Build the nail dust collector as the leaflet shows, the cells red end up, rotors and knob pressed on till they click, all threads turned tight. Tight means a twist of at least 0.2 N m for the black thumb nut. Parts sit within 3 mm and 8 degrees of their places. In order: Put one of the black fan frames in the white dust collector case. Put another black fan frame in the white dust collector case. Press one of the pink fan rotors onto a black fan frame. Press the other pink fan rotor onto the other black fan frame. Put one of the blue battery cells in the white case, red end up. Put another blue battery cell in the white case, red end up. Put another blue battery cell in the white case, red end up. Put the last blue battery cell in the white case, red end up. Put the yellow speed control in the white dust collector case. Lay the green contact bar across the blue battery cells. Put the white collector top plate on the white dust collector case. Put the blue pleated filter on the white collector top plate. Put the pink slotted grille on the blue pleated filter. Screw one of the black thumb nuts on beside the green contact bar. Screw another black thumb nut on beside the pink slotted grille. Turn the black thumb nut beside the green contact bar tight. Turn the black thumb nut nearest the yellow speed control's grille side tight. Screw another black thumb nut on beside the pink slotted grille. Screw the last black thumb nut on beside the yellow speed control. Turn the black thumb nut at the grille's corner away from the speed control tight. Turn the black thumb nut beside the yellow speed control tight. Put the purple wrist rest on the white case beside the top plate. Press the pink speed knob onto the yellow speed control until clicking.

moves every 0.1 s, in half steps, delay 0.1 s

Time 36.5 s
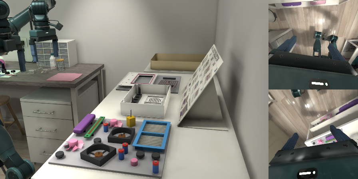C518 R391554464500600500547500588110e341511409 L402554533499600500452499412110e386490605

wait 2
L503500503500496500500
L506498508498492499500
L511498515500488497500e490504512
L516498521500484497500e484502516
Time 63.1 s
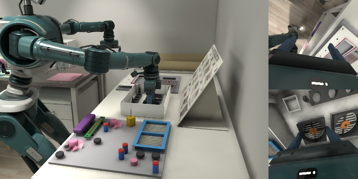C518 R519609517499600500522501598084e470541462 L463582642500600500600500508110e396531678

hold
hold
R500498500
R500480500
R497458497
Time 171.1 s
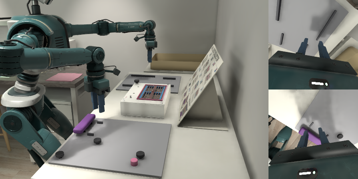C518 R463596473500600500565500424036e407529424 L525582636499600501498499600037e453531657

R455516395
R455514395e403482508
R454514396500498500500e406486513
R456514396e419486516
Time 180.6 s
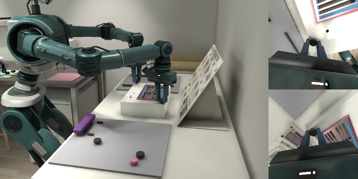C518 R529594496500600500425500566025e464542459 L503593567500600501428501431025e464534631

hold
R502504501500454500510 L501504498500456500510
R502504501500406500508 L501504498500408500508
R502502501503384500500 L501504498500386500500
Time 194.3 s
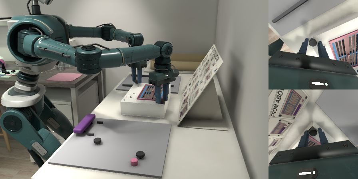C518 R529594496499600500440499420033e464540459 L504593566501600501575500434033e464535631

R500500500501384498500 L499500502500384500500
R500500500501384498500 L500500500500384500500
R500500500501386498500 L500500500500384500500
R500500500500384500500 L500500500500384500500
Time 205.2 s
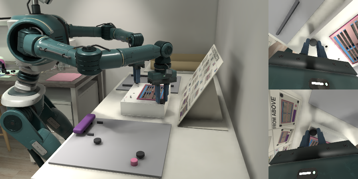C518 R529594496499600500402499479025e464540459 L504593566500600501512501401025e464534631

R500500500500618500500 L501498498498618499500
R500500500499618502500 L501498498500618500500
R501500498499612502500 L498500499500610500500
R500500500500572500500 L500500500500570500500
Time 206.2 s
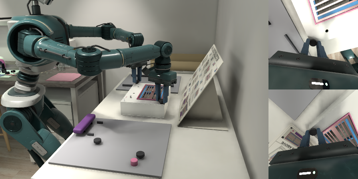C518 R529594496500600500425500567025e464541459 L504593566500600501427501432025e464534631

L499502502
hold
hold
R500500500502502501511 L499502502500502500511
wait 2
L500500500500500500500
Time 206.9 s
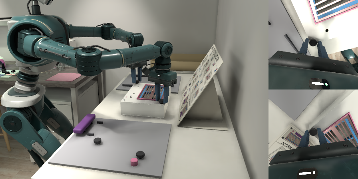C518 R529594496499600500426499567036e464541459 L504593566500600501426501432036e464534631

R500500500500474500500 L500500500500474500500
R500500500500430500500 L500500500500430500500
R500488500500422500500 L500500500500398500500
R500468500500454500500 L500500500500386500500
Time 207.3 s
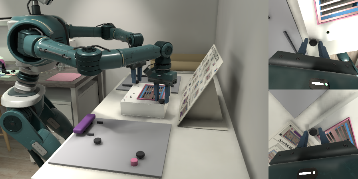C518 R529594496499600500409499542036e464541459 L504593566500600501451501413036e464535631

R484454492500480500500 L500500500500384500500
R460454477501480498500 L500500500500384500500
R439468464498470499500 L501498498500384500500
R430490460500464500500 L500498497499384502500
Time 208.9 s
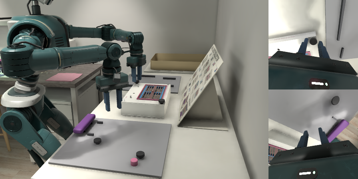C518 R477591467500600500417500444036e412531424 L504589566500600501559499581036e464534631

R428522458500464500500 L516462537500470500500
R430532460500464500500 L519478542500464500500
R443542468499472502500 L519492542500464500500
R470546483499484502500 L520498545500464500500
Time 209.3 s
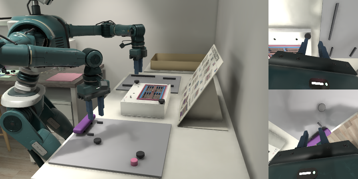C518 R462596458500600500435500424036e396524424 L507582574500600501539499592036e463531636

R491538495 L520500545500462500500
L519500542500462500500
R498504499 L519500542502462501500
L518500544502464501500
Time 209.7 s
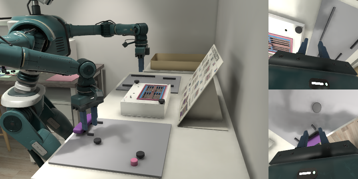C518 R459602457500600500438500421036e396524424 L511582583500600501513499599036e461531640

L518500544500464500500
L520500545500462500500
L519500542500462500500
L519500542500464500500
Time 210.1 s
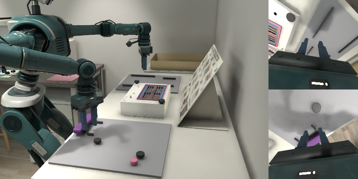C518 R459602457500600500438500421036e396524424 L515582592500600501485499599036e460531644

L518500544500464500500
L518500544500462500500
L518500544500462500500
L519500542500464500500
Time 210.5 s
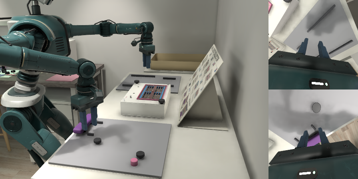C518 R459602457500600500438500421036e396524424 L519582601500600501459499591036e459531647

L521500544500464500500
L520500545501462498500
L518500544501462498500
L518500544502464501500
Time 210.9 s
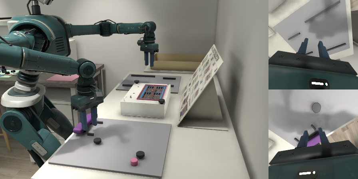C518 R459602457500600500438500421036e396524424 L524582610500600501436500577036e458531648

L516500537500468500500
L512500526500476500500
L507500516500486500500
hold
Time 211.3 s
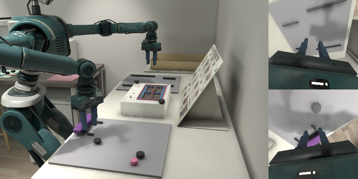C518 R459602457500600500438500421036e396524424 L527582617500600501422499562036e458531648

hold
hold
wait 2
R502502501
hold
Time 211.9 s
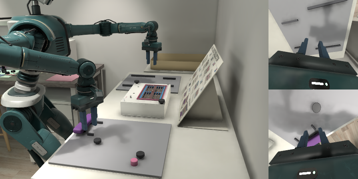C518 R459602457500600500438500421036e396524424 L527582617500600501421499562036e458531648

hold
hold
R501486498
R502472494500498500500
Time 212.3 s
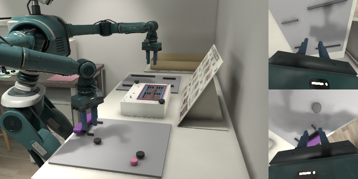C518 R459602457500600500438499421036e396524424 L527582617500600501421499562036e458531648

R512472476500496500500
R524486455500494500500
R535506443500492500500
R535524443500490500500
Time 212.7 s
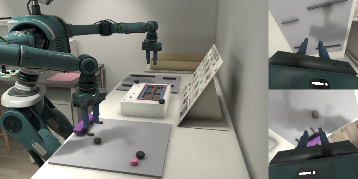C518 R464599449500600500441500419036e396524424 L527582617500600501421499562036e458531648

R524526455500492500500
R517518470
R510508485498498499500
hold
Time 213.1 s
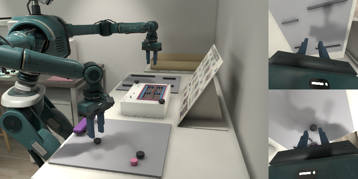C518 R468603442499600500445499417036e399525424 L527582617500600501421499562036e458531648

hold
hold
R498514499
R498526499501500498500
R500530500
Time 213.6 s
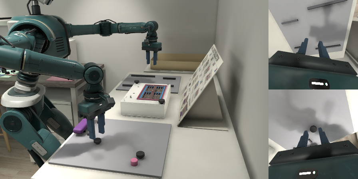C518 R468604442500600499445499417036e399525424 L527582617500600501421499562036e458531648

R500524500
R500514500
hold
hold
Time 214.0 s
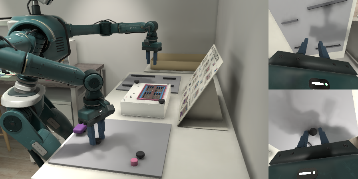C518 R468609442500600500445500416036e400526424 L527582617500600501421499562036e458531648

R500500500500500500464
hold
hold
R500502500
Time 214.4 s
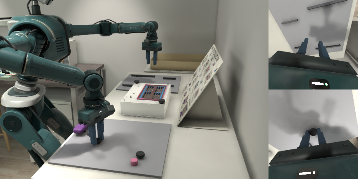C518 R468609442500600500445500416025e400526424 L527582617500600501421499562036e458531648

hold
hold
R500480500
R502458504500498500500
R516440524500490500500
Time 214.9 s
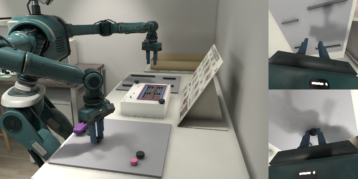C518 R468604442501600500445500416025e399525424 L527582617500600501421499562036e458531648

R534438547500482500500
R549452569500476503500 L502500501
R557468581500472503500
R563480586500470500500
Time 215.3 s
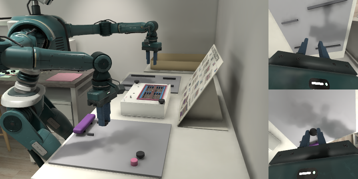C518 R477594455499600500459500409025e410530424 L527582617500600501421499562036e458531648

R563482586501470498500e591528519
R562484588500470500500e595520527
R563484586498470499500
R562486588498470499500
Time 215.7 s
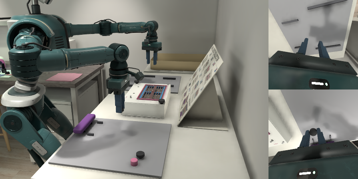C518 R490591473500600499480499402025e429535430 L527582617500600501421499562036e458531648

R562486588501470498500
R562486588501468498500
R562486588501468498500
R562486588500470500500
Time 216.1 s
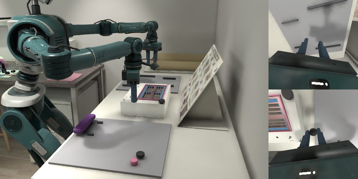C518 R504588491500600500503500400025e448538441 L527582617500600501421499562036e458531648

R563484586500470500500
R563484586500470500500
R562484588501468498500
R562486588500470497500
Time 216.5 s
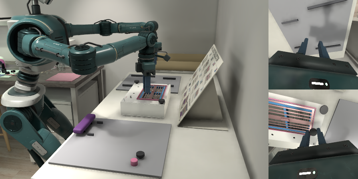C518 R517585510499600500525500403025e463538458 L527582617500600501421499562036e458531648

R562486588500470497500
R561486587501470498500
R559486583501470498500
R546490564501478498500
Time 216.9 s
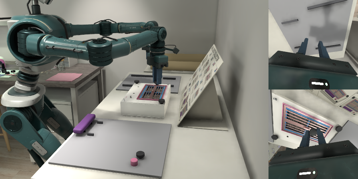C518 R530582527500600500546500411025e474535478 L527582617500600501421499562036e458531648

R533492545500484497500
R518496523
hold
R501500498500500500500
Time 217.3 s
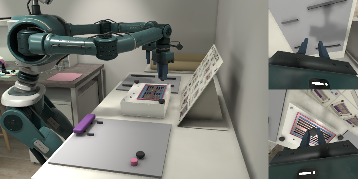C518 R534581534501600500552499415025e476534487 L527582617500600501421499562036e458531648

hold
hold
B500501501
B502505508
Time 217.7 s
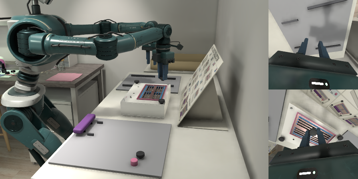C518 R534581534501600500552499415025e476534487 L527582617500600501421499562036e458531648

B505513521
B508520533
B508522535
B507518527
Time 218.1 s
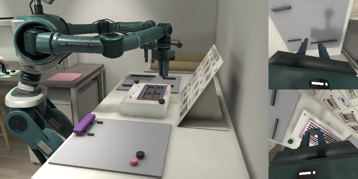C518 R537581553501600500559499419025e483534502 L524582636500600501417499555036e453531661

B503509513
hold
hold
hold
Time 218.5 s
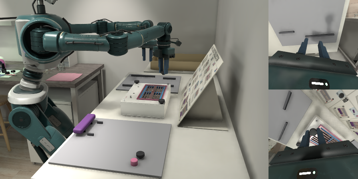C518 R538581559501600500560499420025e485534506 L522581641500600501415499553036e451531665

hold
hold
hold
R511502499
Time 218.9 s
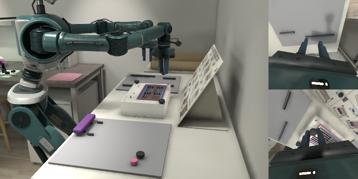C518 R538581559501600500560499420025e484534506 L522582641500600501415499553036e451531665

R523508498
R529524496
R528538495
R517540498
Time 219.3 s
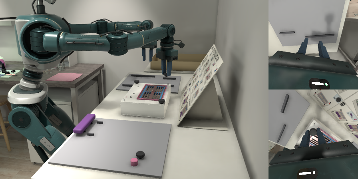C518 R543585558500600500560500420025e485535511 L522582641500600501415499553036e451531665

R506530499
R502516501
R500506500
R500500500
